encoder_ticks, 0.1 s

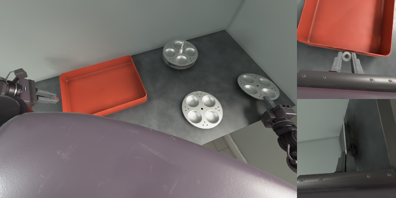R joints 39 78 -95 92 40 3 -11, 545 -407 808, 94 23 -25, -25 -6 -97, 2. L joints 73 131 -102 113 -48 27 -150, 217 500 844, 35 -35 -87, -71 -71 0, 21. Torso joints 677. Base. Camera 110 21 1367, 42 14 -90, 33 -94 0
2496,2940,965,3089,2500,2080,1922,2,2874,3542,890,3338,1497,2360,339,21,677,0,0,2048

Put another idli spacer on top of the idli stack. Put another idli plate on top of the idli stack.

2498,2950,967,3102,2504,2080,1918,0,2904,3518,958,3403,1459,2317,455,0,677,0,0,2048
